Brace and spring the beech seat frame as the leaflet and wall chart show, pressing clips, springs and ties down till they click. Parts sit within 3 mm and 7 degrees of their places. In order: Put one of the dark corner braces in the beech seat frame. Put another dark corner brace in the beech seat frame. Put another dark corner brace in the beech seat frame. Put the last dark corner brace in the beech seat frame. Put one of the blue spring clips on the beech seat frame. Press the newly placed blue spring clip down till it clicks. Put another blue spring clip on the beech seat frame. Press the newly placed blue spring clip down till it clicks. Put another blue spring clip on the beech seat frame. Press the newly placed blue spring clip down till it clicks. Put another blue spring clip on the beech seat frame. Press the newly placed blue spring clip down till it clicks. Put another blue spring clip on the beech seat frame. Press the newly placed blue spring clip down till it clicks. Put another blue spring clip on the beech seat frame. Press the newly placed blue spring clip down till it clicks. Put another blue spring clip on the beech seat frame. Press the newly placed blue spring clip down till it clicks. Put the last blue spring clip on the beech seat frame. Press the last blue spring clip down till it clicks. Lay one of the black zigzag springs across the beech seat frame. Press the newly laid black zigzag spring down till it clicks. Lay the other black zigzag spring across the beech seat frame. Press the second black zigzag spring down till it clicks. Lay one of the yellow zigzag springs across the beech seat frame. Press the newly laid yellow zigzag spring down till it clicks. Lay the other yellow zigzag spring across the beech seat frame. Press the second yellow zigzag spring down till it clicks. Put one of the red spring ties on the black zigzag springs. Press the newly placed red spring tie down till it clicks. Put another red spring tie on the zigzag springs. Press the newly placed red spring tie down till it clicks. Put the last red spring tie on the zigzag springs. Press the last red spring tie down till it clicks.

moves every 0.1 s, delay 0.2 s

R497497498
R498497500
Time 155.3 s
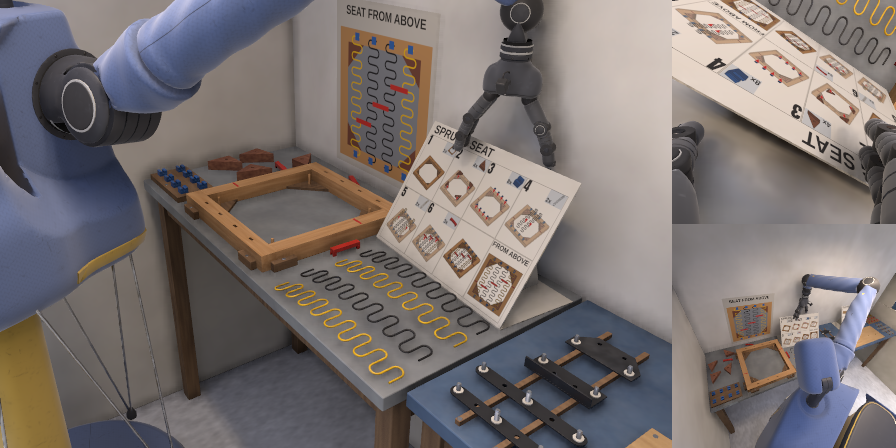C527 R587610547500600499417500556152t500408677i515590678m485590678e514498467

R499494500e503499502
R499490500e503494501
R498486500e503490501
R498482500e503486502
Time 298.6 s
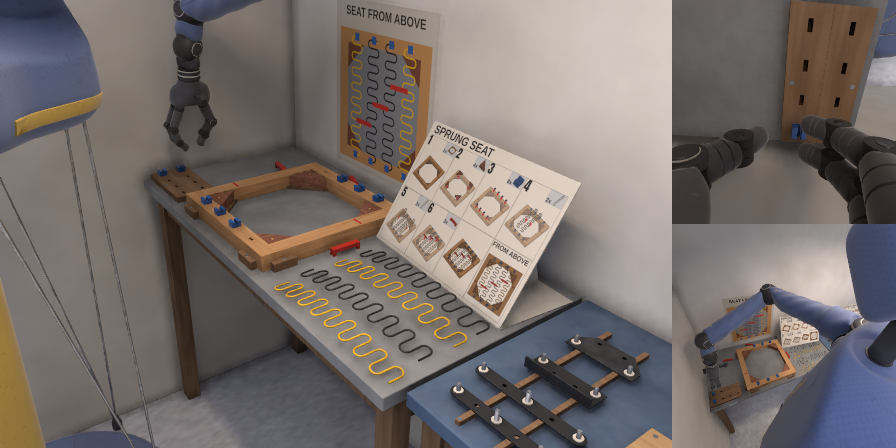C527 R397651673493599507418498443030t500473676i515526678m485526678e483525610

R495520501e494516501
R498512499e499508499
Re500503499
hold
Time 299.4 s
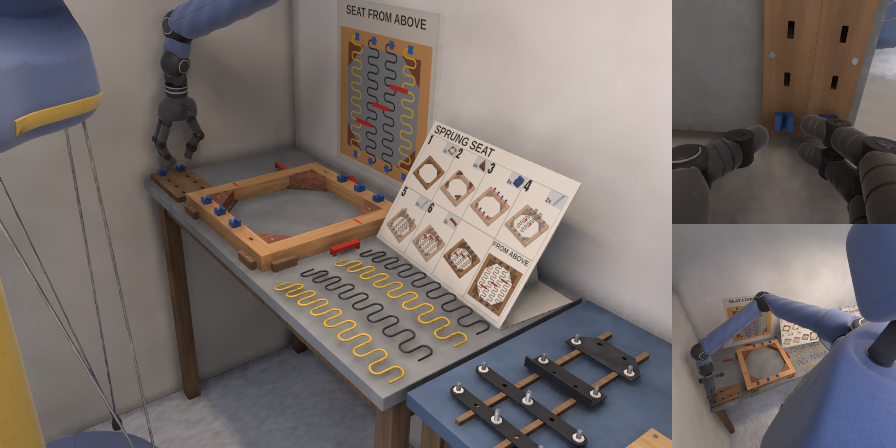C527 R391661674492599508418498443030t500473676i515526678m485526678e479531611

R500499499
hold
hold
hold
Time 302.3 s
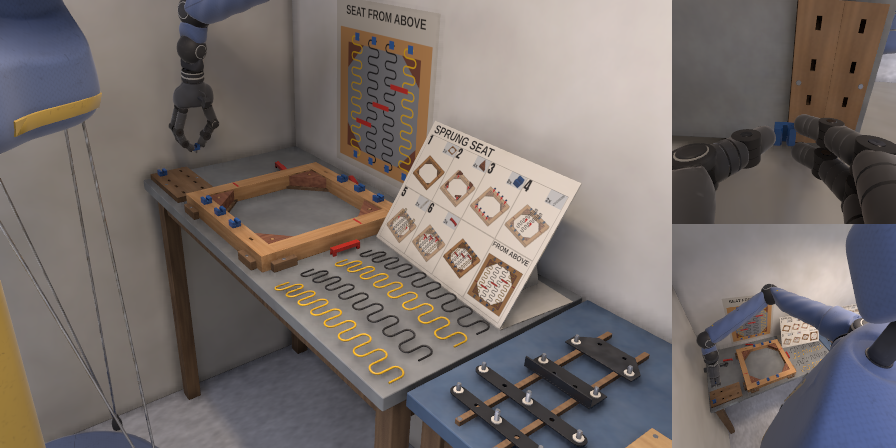C527 R410650671492599508417498444016t500480676i515519678m485519678e494522601

R561499490500500499500
R562498489
R562499489
R561499489e526495465
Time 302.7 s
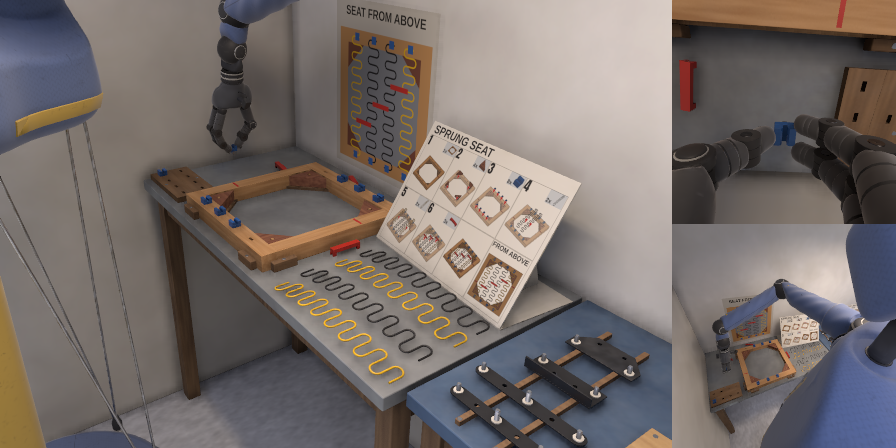C527 R438650666492599508417498444016t500480676i515519678m485519678e508518586

R561499490e523493467
R561498490e521491468
R560498489e518494471
R560498489e517496470
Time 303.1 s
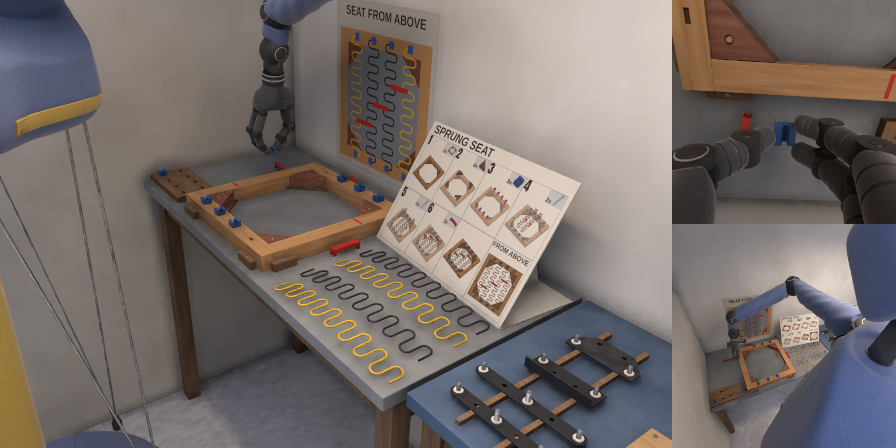C527 R465650662492599508418498443016t500480676i515519678m485519678e519515571

R559499490e514496473
R551504491e510501479
R539509494e505504488
R521516496e501509496
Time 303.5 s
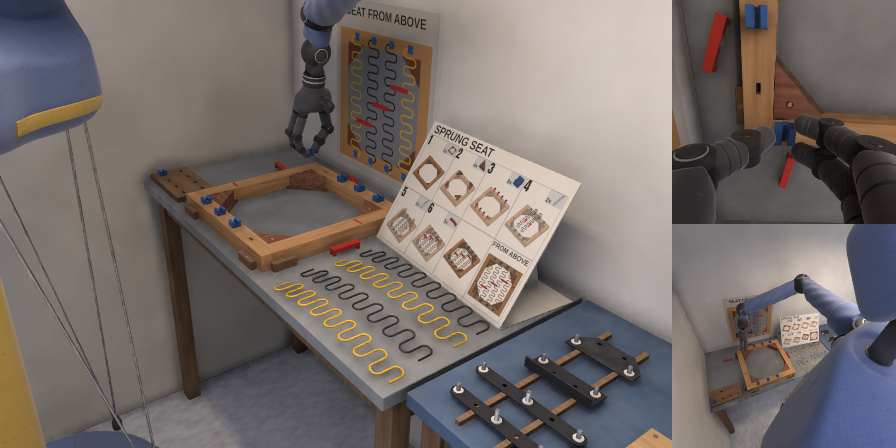C527 R491651657492599508418498444016t500480676i515519678m485519678e525513559

R509517499
R501512499
hold
hold
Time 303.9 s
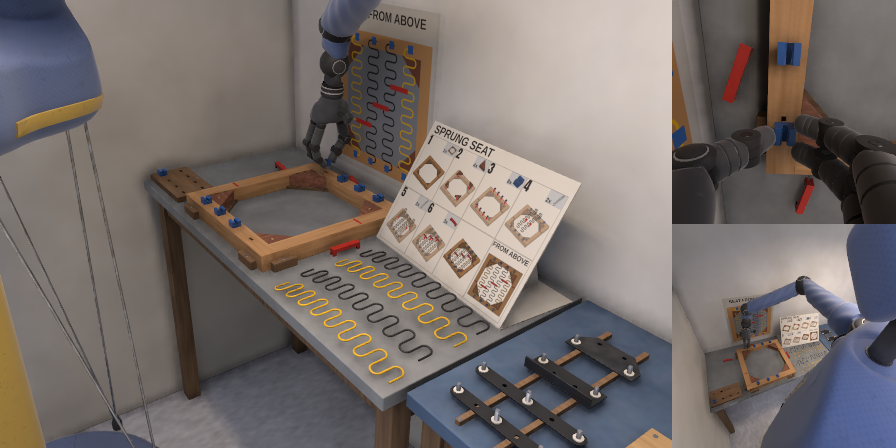C527 R497657656492599508418498443016t500480676i515519678m485519678e525516558

hold
hold
hold
R498499500
hold
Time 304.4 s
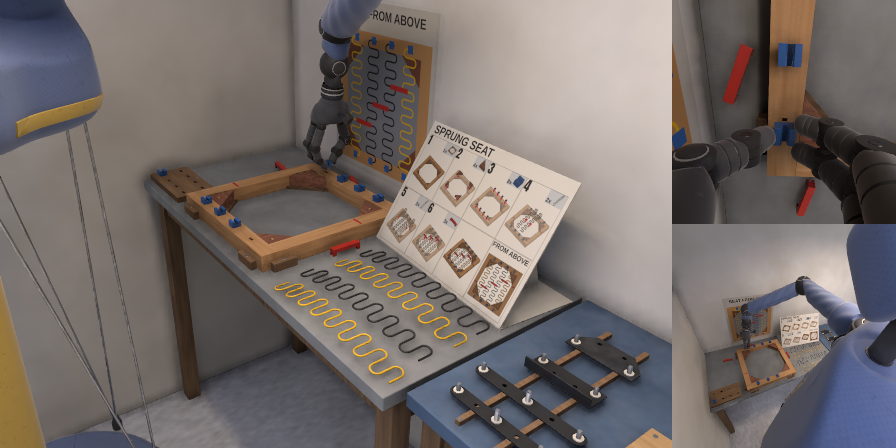C527 R497657656492599508417498444016t500480676i515519678m485519678e525516558

R498498500
hold
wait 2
R498500499
R498502499
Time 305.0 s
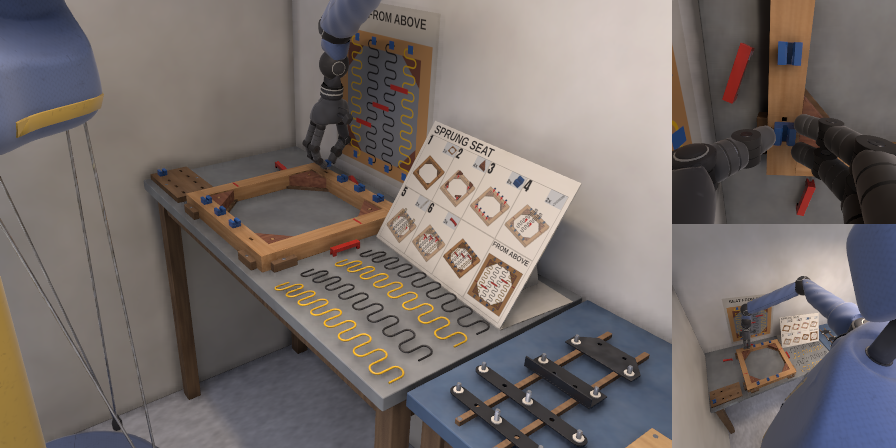C527 R497657656492599508417498444016t500480676i515519678m485519678e525516558

R499503500
R499504500
R499504500
R499504499
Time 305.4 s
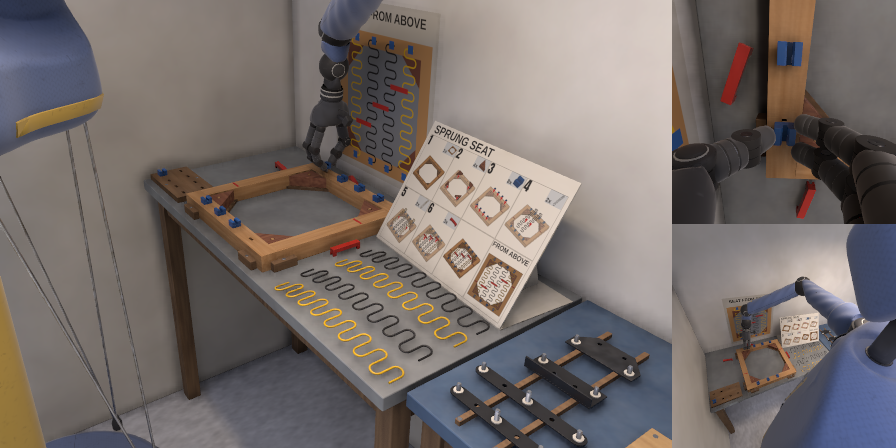C527 R497659656492599508417498444016t500480676i515519678m485519678e525517559

R498504499
R498503499
hold
hold
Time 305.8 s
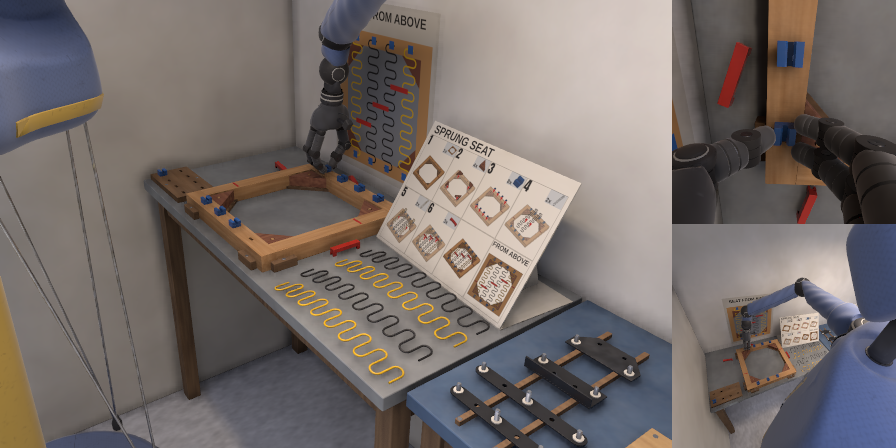C527 R497661656492599508417498444016t500480676i515519678m485519678e525519559

hold
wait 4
Rt500504499i500497499m500497499
Rt500501500i500499500m500499500
Rt500499500i500501500m500501500
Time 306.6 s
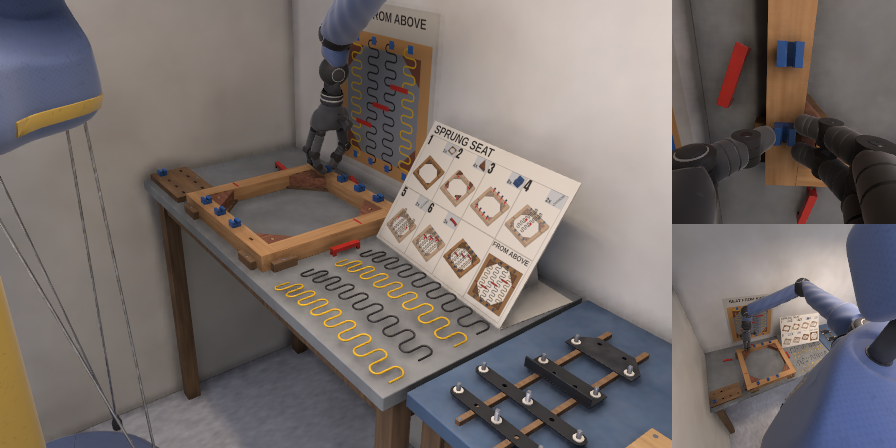C527 R497662656492599508417498444016t500480676i515519678m485519678e525519559

Rt500498500i500503500m500503500
Rt500497500i500504500m500504500
Rt500495500i500505500m500506500
Ri500504500
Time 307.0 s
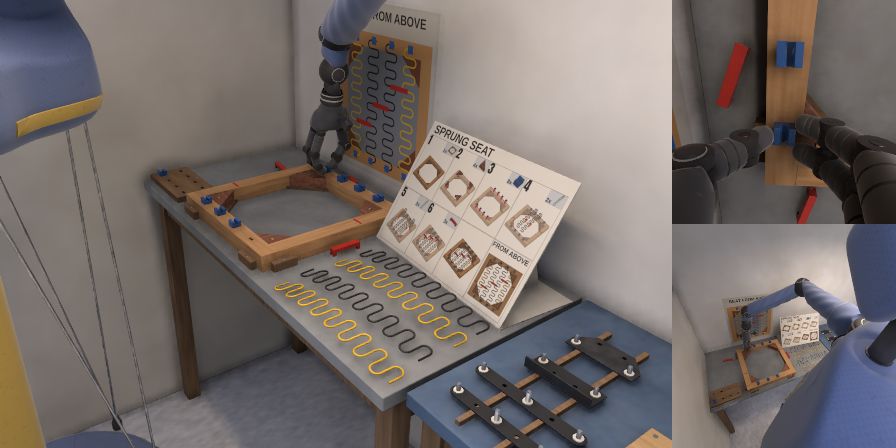C527 R497662656492599508417498444020t500478676i515521678m485520678e525519559

hold
hold
hold
R499496499
R499490499
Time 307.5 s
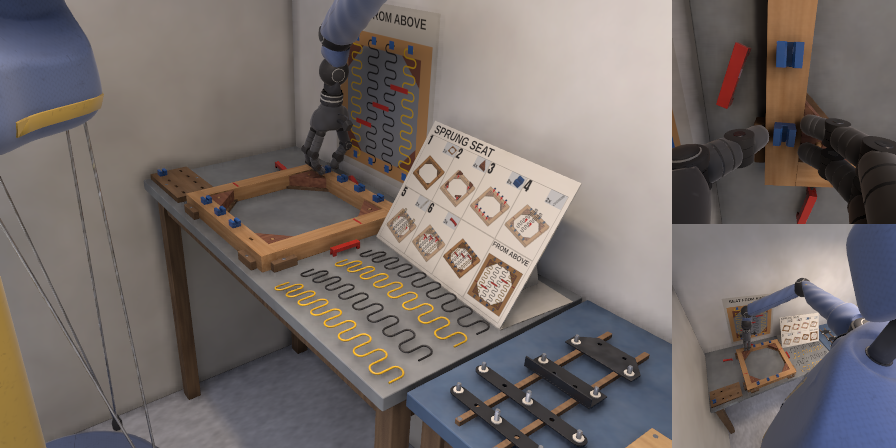C527 R497662656492599508417498444030t500473677i515525678m485526678e525519559

R498485499
R494486497498500500500
R491490495496500500500
R487494493494499500500
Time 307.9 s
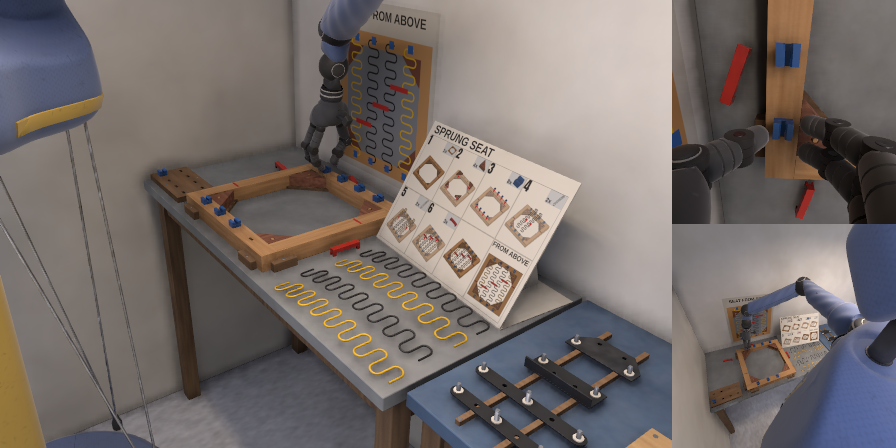C527 R496658656492599508417498444030t500473677i515525678m485526678e525517558

R487498493493499500500
R491503495495500500500
R496505497
R499506498
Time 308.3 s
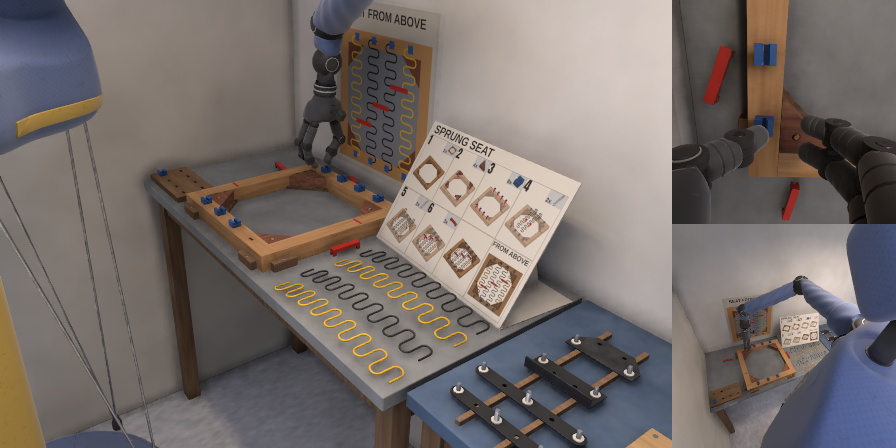C527 R492657653492600499418493443030t500473677i515525678m485526678e523516563

R499505500
R499504500e497503506
R498505500t500498501
R498507500
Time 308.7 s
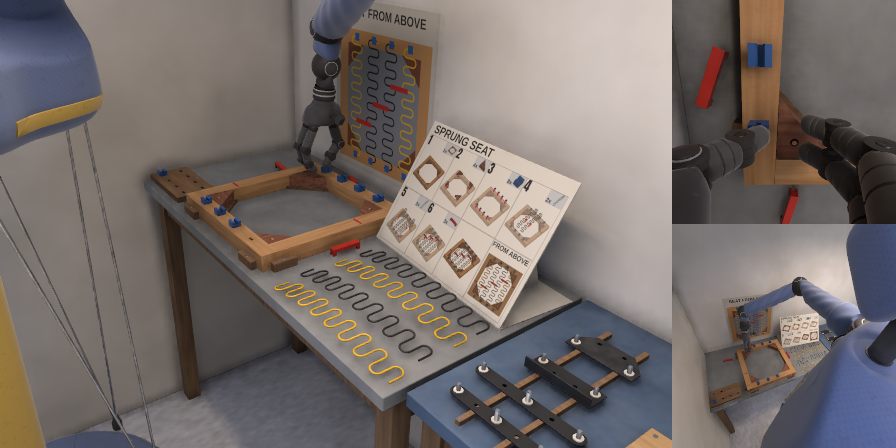C527 R492659652492600499418493444028t500475676i515525678m485526678e523517563

R498508499t500496502
Rt500495502
R498504499t500494503
R498498499t500493503
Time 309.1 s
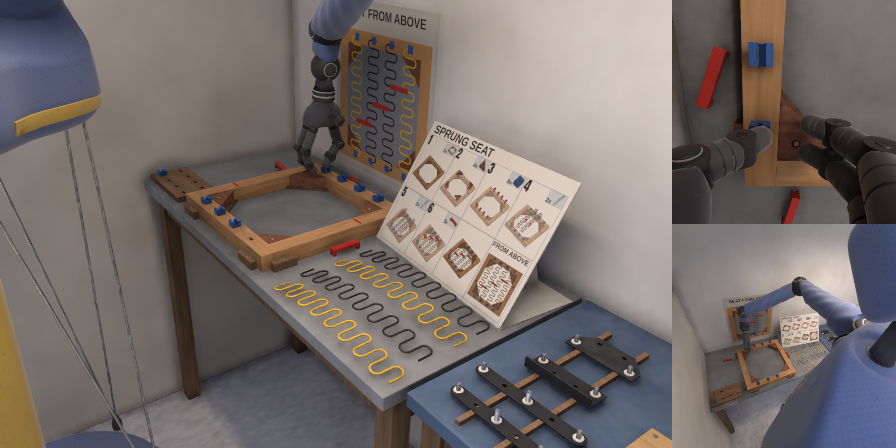C527 R492660653493600500418494444026t500477675i515525678m485526678e522517564

R498492499t500492503
hold
R499495500t500494502
Rt500495501
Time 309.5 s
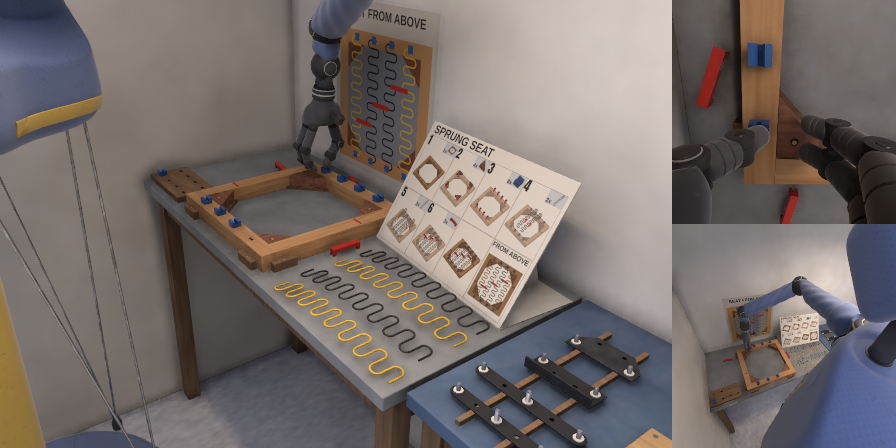C527 R492658652492600499418493444031t500473677i515525678m485526678e523516563

hold
R499496500
R498487500t500498500
R492478500t500502499
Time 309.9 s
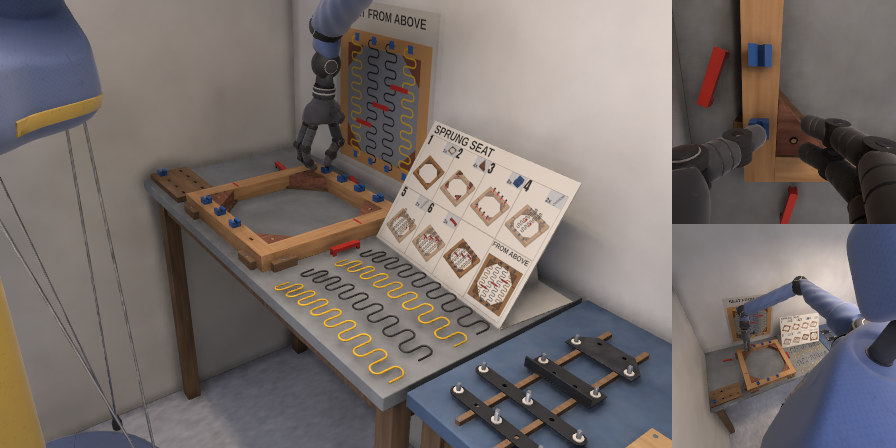C527 R492658652492600499418493444034t500470678i515525678m485526678e523516563

R480477501t500504499
R465483503501500500500t500504499e496496509
R449491506502500500500e492501515
R439497507e488506521
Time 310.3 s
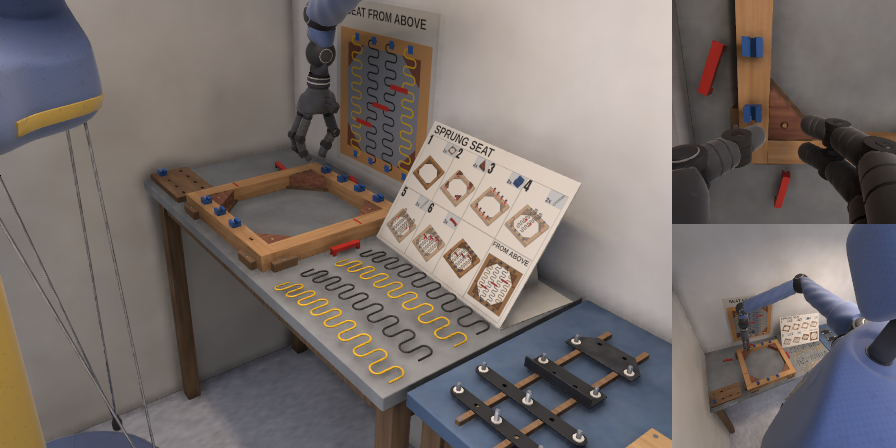C527 R486650653492600499418493444032t500471677i515525678m485526678e523512563

R436500507501500500500e485508525
R436500507502500500500
R436498507
R434499506502500500500
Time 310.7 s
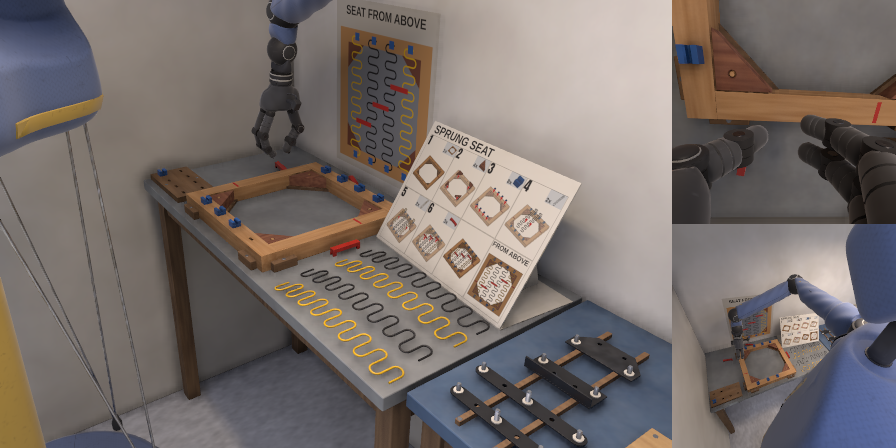C527 R457649657493600503418495444031t500473677i515525678m485526678e517514574

R434499507503500500500e478509529
R435499507
R434498507502499501500
R436499507502500501500
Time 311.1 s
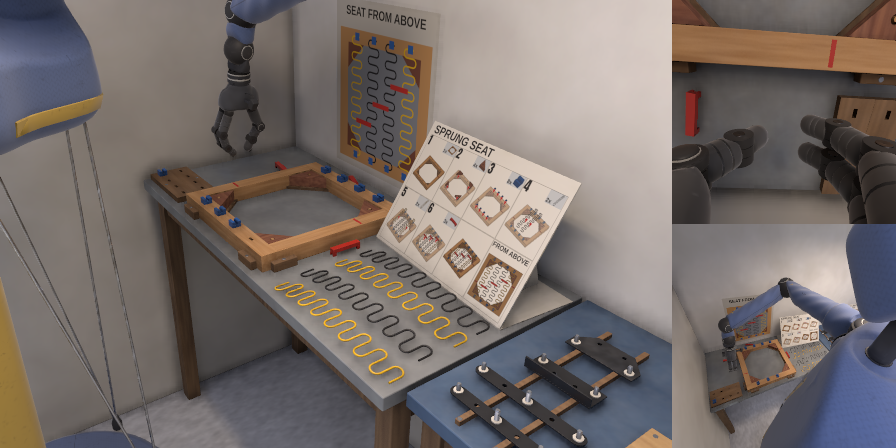C527 R429649660493600506418497444031t500473677i515525678m485526678e506518588

R434499507503500500500e468510532
R436500506e464510533
R436500506502500500500e462510532
R440504506502500500500
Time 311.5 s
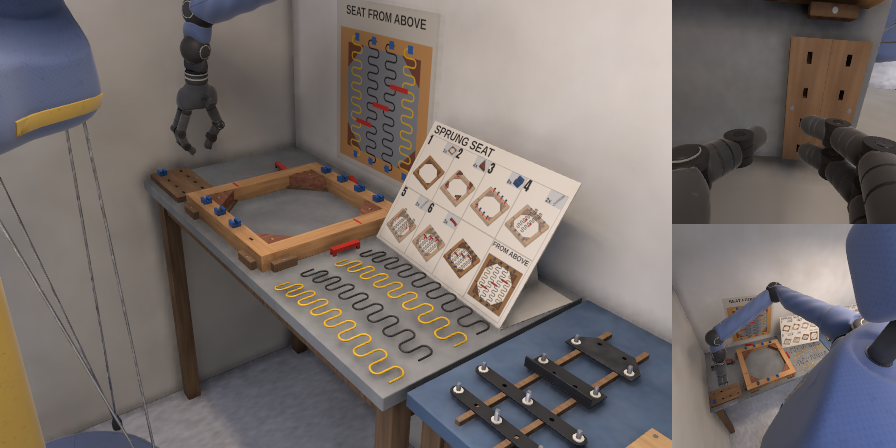C527 R402649664493599509418499443031t500473677i515525678m485526678e492523603

R454514505502500500500
R468523503
R485524502
R494521499
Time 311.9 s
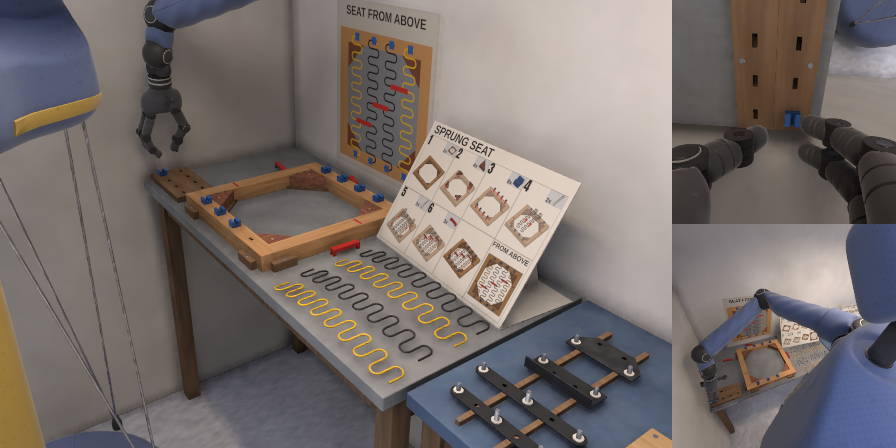C527 R383653666493599511418500443031t500473677i515525678m485526678e480527612

R499510499
R499502499
hold
hold
